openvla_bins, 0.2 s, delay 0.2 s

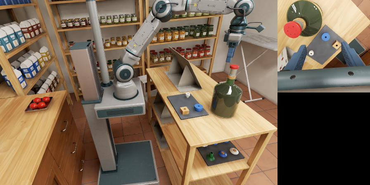R 464 -179 792, 6 85 53, -58 46 -68, 70. Base. Camera 1488, -6 -85 -53

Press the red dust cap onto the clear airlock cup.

127 128 127 128 128 128 162 128 128 128
